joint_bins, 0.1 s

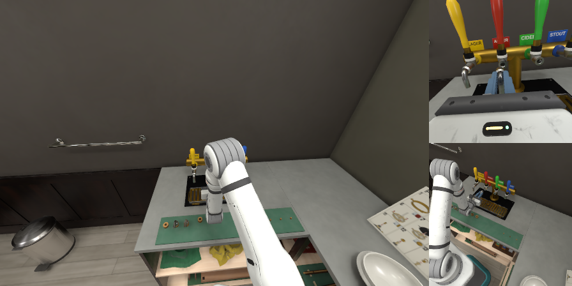R joints -33 48 128 20 -84 0, 600 264 182, 97 23 -5, 23 -97 -2, 13. Torso joints 552. Base. Camera 13 162 806, 84 11 -53, 13 -99 0

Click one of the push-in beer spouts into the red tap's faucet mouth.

128 129 128 129 126 127 0 128 128 128 128
